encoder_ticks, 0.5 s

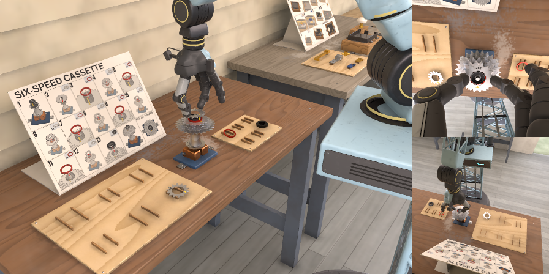R joints -31 26 -31 123 24 36 81, 586 45 166, 0 0 -100, -14 -99 0, 40, tips 0 -34 175, 30 94 176, 0 29 177, -30 97 176. Torso joints 549. Camera 19 995 693, 42 -76 -50, -87 -49 0
1691,2349,1690,3450,2317,2459,2971,40,0,-34,175,30,94,176,0,29,177,-30,97,176,549

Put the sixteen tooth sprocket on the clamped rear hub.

1704,2350,1702,3459,2333,2446,2957,25,0,-27,173,30,94,176,0,18,174,-30,97,176,549
